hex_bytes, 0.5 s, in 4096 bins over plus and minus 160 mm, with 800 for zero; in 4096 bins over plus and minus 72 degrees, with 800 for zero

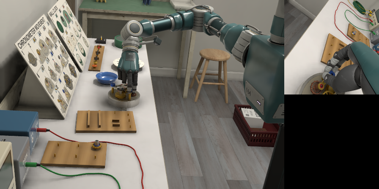R 3 551 1210, 1 100 -7, -1 -7 -100, 3, tips 21 40 123, 23 54 124, 6 61 126, -11 43 56, -22 42 51. Camera 623, 3 43 90, 100 -8 0

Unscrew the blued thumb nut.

7DD80780080A873180FFF80080080080F8118087FE7E17F9800800800800800800
